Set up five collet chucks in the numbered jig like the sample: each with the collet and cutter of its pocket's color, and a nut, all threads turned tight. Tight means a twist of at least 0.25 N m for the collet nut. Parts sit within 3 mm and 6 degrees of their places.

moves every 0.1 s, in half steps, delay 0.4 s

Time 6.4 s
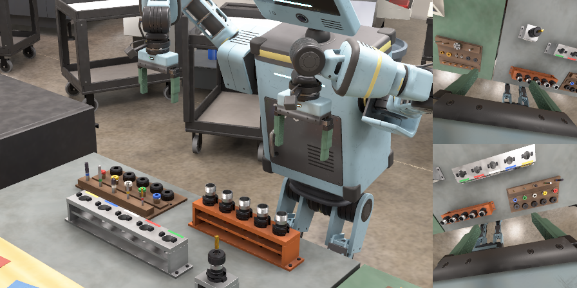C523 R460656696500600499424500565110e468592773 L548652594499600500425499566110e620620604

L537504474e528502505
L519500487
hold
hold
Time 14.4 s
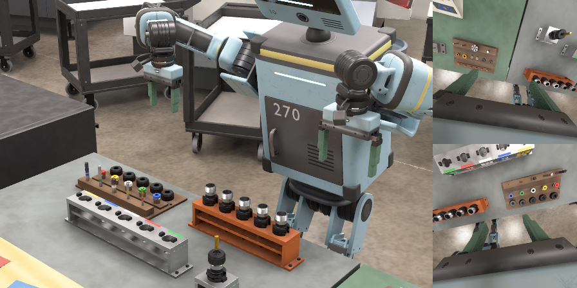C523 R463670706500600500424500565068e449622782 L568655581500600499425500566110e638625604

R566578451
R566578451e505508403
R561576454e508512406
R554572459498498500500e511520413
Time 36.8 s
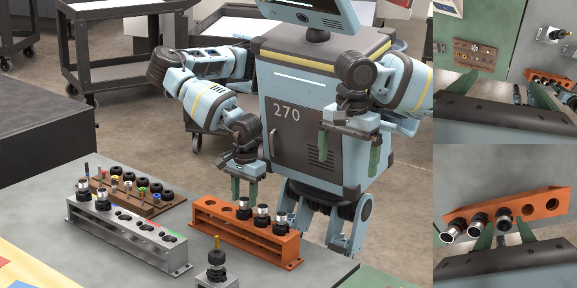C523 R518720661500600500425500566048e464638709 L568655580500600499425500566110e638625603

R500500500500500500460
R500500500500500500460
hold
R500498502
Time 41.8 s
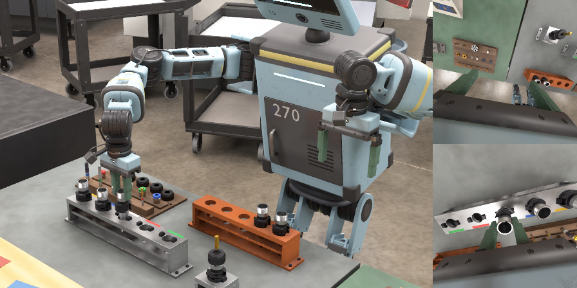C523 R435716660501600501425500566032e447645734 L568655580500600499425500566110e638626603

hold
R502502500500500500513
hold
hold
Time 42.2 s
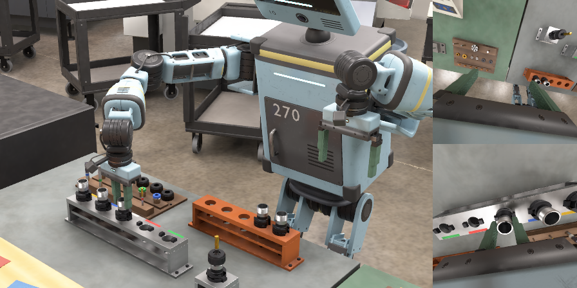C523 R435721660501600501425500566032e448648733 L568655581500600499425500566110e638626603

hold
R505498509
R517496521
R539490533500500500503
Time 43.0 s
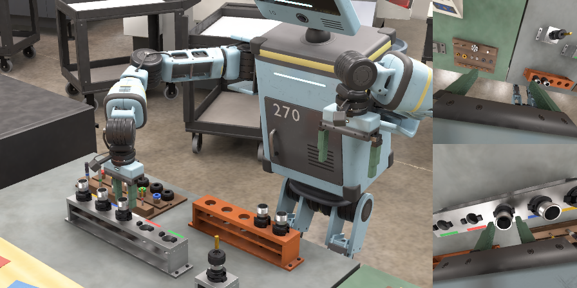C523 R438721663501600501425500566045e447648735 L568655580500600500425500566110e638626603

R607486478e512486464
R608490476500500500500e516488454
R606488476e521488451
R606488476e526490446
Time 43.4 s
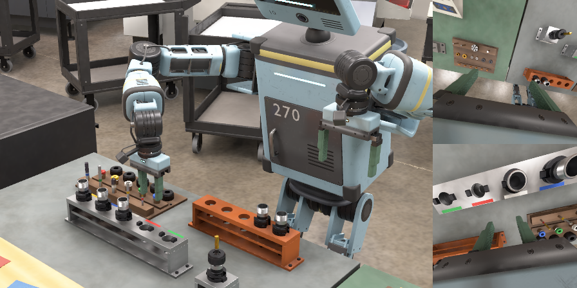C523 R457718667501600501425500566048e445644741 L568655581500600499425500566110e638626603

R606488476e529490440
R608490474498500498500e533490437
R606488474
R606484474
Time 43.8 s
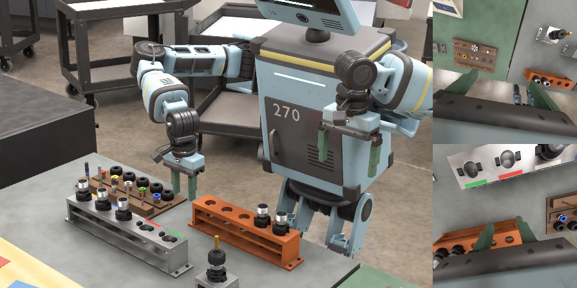C523 R479715662500600501425500566048e449641731 L568655581500600499425500566110e638625603

R606490476500500500500
R604492476
R598496476e557494439
R580502482
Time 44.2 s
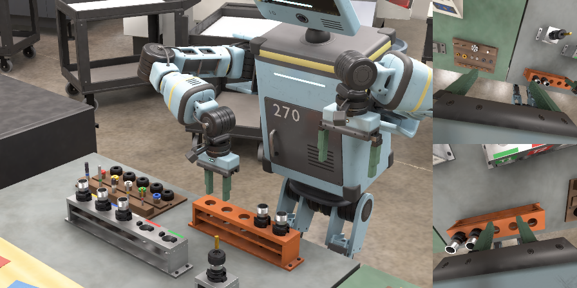C523 R503713657501600500425501566048e456639718 L568655580500600499425500566110e638626603

R555508487
R530510493498500500500
R511506498
hold
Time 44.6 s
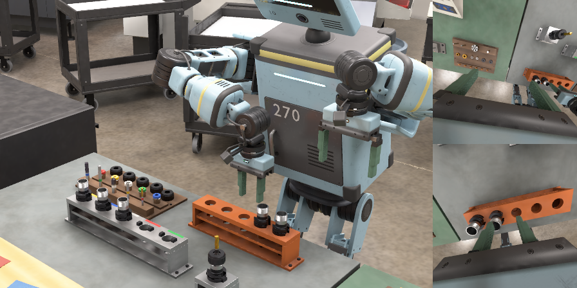C523 R524711652501600500425500566048e468638704 L568655580500600500425500566110e638626603

hold
hold
hold
R500510500
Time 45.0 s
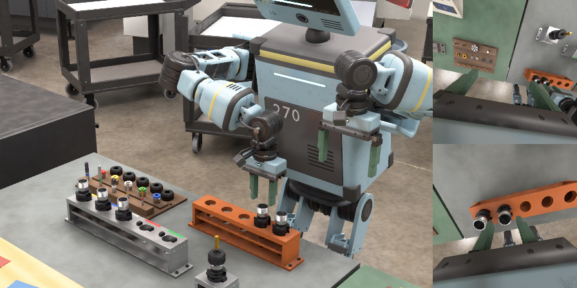C523 R530713651501600500425501566048e473639699 L568655581500600499425500566110e638626603

R500520500
R500526500
R498528500
R500526500
R500522500
R500512500
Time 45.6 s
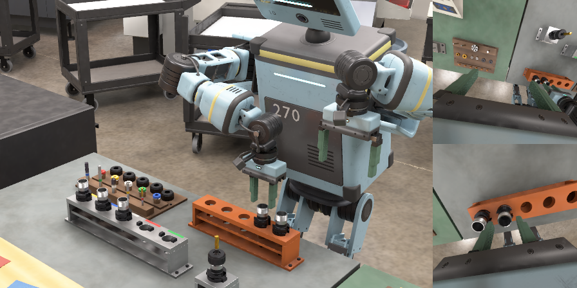C523 R530716651501600500425501566048e473640699 L568655581500600499425500566110e638626603

hold
R500500500
R500500500502500500460
R500500502502500500460
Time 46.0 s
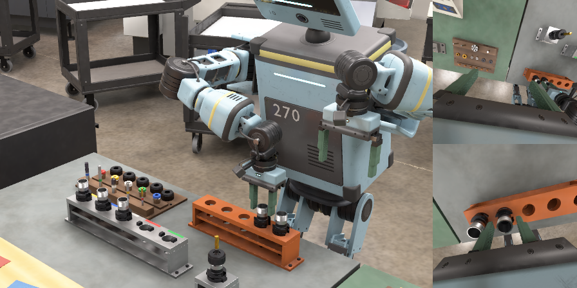C523 R530721651501600500425501566048e473644698 L568655581500600499425500566110e638626603

R500500500500500500462
hold
R500490500
R500474500
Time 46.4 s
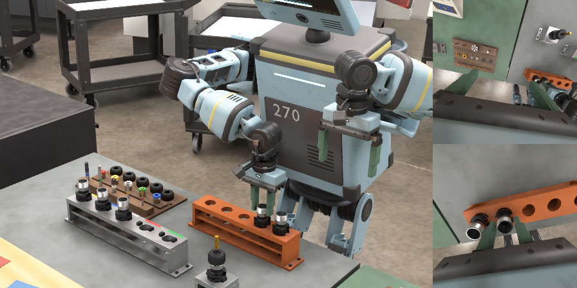C523 R530721651500600500425500566033e474644698 L568655581500600499425500566110e638626603

R500446500e499464508
R500418498e498450512
R498396498e497444516
R494392499e497446518
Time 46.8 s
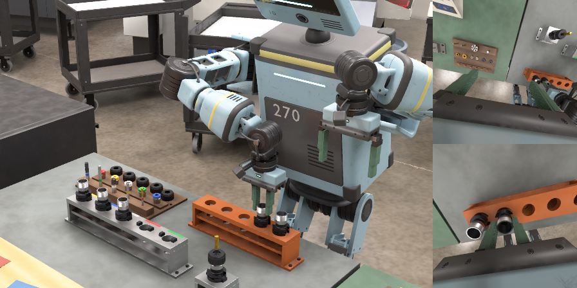C523 R530720651500600500425500566032e474644698 L568655580500600500425500566110e638626603

R476398498e490450525
R450414495e478460533
R426440495e466478541
R406472494e460496544
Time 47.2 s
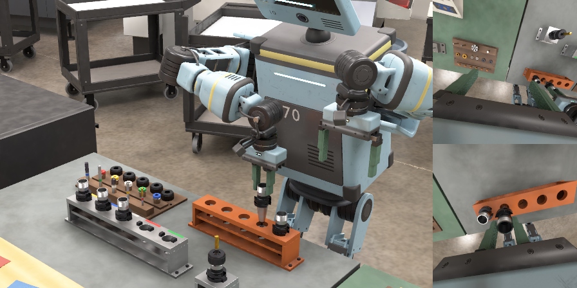C523 R530702651500600500425500566032e473635700 L568655581500600499425500566110e638625603

R395496494e458510543
R393510495e461518540
R394510494e465516537
R395512494500500500500e472516534
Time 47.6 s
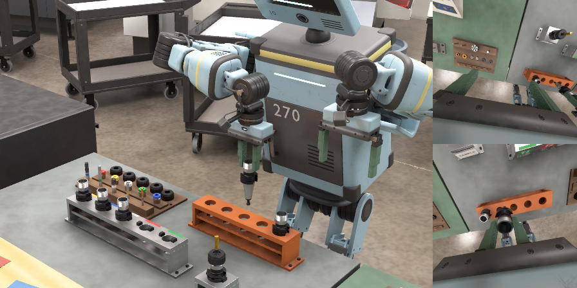C523 R518687650501600500425501566032e469627707 L568655580499600499425500566110e638626603

R395514496e474520530
R393510495500500500500e479516527
R395516496e482518519
R395514494e485520514
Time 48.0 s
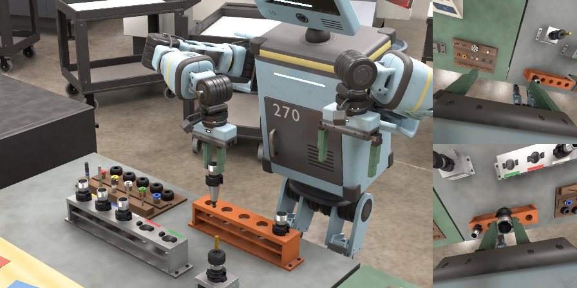C523 R495689649501600500425501566032e460630716 L568655580500600500425500566110e638625603

R400512493e490516508
R405516496500500500500e495516503
R423518497e498516498
R448518497e499516496
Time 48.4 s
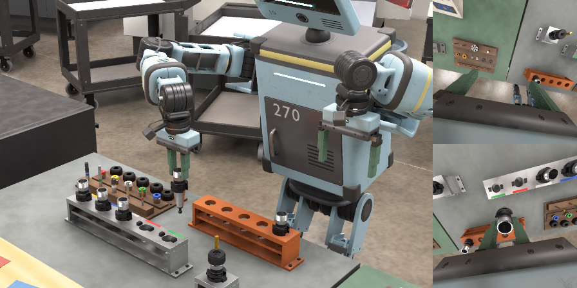C523 R472693647501600500425501566032e455634722 L568655580500600499425500566110e638626603

R476516498e499512496
R492504499e500502498
Re502496498
hold
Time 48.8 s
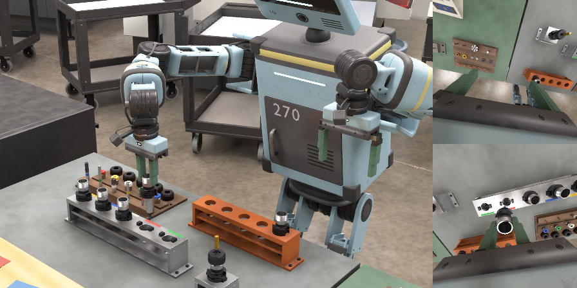C523 R454696647502600500425501566032e453638723 L568654580499600499425500566110e638625604

hold
hold
hold
hold
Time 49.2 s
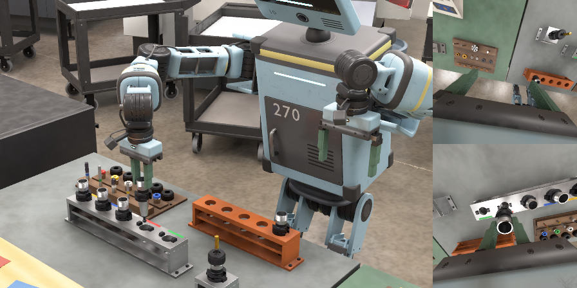C523 R451698646501600500425501566032e453640723 L568654581499600499425500566110e638625604

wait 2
R500514500
R500536500
R502558500502500500500
R500566500
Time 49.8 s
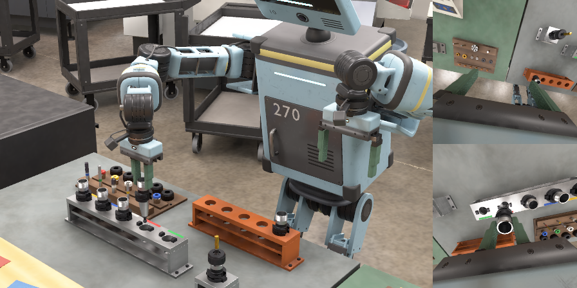C523 R451699646501600500425501566032e454640723 L568655580500600499425500566110e638625604

R502566500e499530494
R500556502e499524496
R502540500e501518496
R500524500e502512498
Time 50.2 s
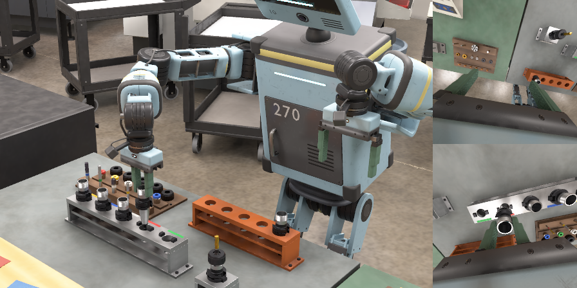C523 R451706646501600501425500566032e453644722 L568655580500600500425500566110e638625604

R502512500e502506498
hold
R502500500500498500500
hold
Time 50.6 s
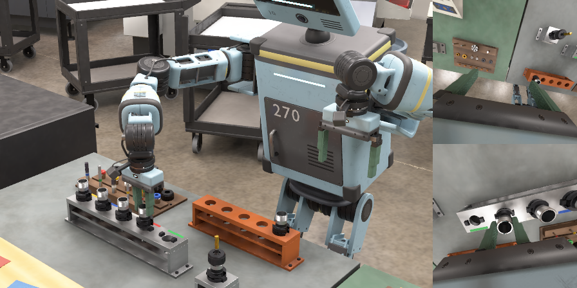C523 R451719646501600501425500566032e453650721 L568655580500600499425500566110e638626603

hold
R500502500500500498513
hold
R500502500500500500500
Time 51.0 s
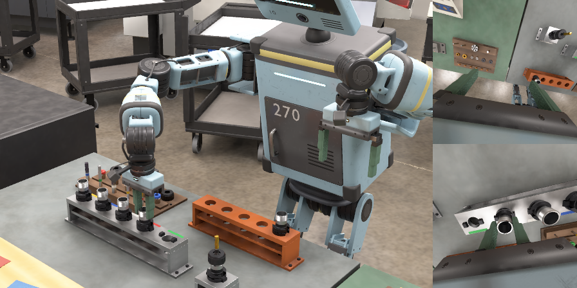C523 R451721646501600501425500566032e454651721 L568655581500600499425500566110e638625603

hold
R502498502
R512496514
R524494527
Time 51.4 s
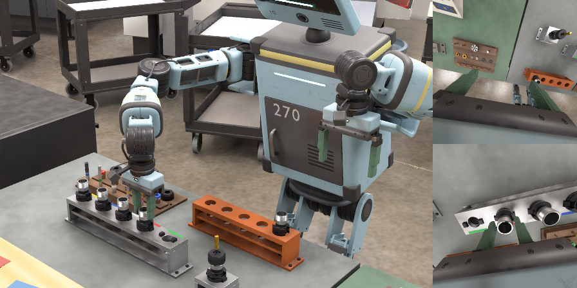C523 R451721646501600501424500566045e453651721 L568655581500600500425500566110e638626603

R546490537
R568486538500500500503
R589484524e497478508
R599486503e509480483
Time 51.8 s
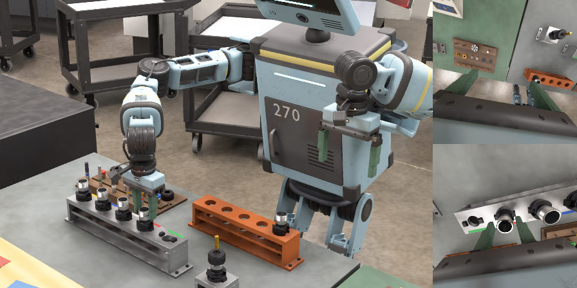C523 R452721647501600501424500566045e453651722 L568655580500600500425500566110e638626603

R606488488e518486465
R604488484e524490457
R603486481e529492452
R603486480e535492449
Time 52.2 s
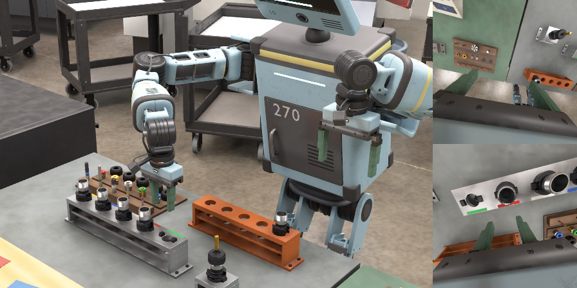C523 R465718654500600500425500566048e450647727 L568655581500600500425500566110e638626603

R603488480e540492448
R603488480e542492446
R601488479e546494445
R603488480498500500500e550494446
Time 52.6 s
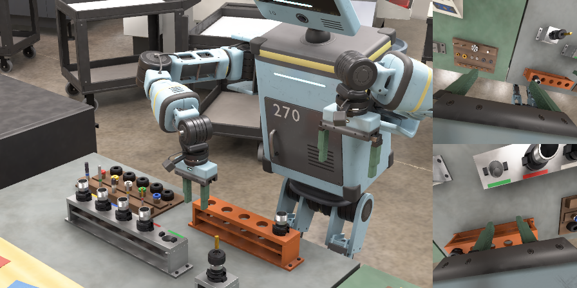C523 R488716651500600501424500566048e455645718 L568655580500600500425500566110e638626603

R603486480e556492447
R603492481e562498448
R595494480e563500452
R587496481e560502458
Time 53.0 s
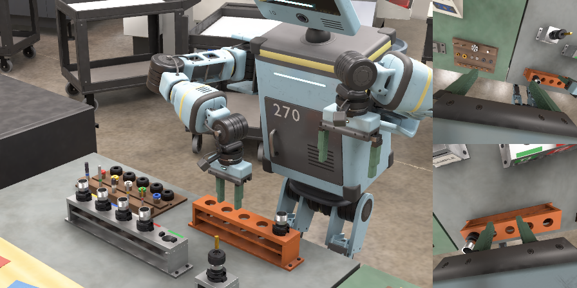C523 R510713647501600501425500566048e465643706 L568655580500600500425500566110e638626603

R565506487e544506469
R540510493
R517508497
hold
